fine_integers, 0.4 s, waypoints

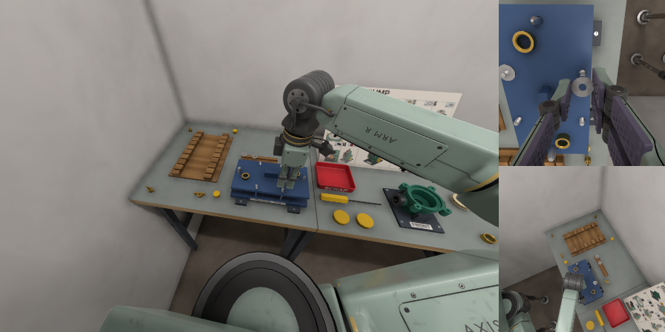R 545 -42 139, 0 0 -100, -100 0 0, 21. Base. Camera 234 13 519, 66 11 -74, 16 -99 0
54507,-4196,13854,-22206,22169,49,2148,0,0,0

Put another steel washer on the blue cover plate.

54531,-4169,10214,-22202,22160,58,1464,11,0,0
